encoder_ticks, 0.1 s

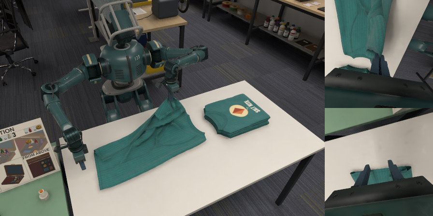R joints 103 51 -115 68 -77 79 -77, 545 -411 84, 0 0 -100, -100 -1 0, 51. L joints 108 39 -89 105 107 -98 -22, 422 144 224, -1 0 -100, -100 -1 1, 3. Torso joints 292. Base. Camera 1370 -336 1084, -68 31 -66, 42 91 -1
3215,2633,740,2820,1171,2952,1171,51,3277,2495,1031,3245,3266,933,1794,3,292,0,0,2048

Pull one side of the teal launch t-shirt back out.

3215,2633,740,2820,1171,2952,1171,51,3258,2520,1026,3313,3253,957,1832,4,292,0,0,2048
